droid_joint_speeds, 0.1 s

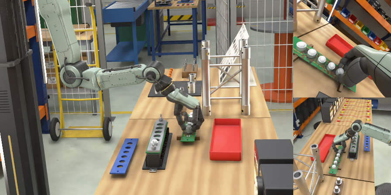R joints 16 5 95 8 -64 -12, 604 -103 45, 0 0 -100, 100 -8 0, 19, tips 20 37 148, 31 76 149, 8 76 149, -13 48 78. Torso joints 741. Camera 616 -1909 736, -9 95 -30, 100 8 -6

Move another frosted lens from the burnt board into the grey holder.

[0.00, 0.00, 0.02, 0.00, -0.02, 0.01, 0.97, 0.000, 0.000, 0.000, 0.000, 0.000, 0.000, 0.000, 0.000, 0.000, 0.000, 0.001, -0.014, 0.000]
